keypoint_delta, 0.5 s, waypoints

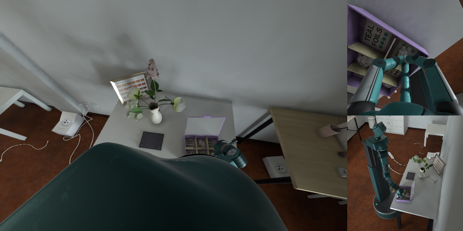R 271 757 178, 0 100 0, 2 0 -100, 5, tips 0 -10 152, 9 5 152, -10 6 151. Base. Head 38 58. Camera 809, 0 85 53, 100 0 0

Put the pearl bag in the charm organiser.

R500515500500501495500501505t500502499i497498498m504498498 B500500500
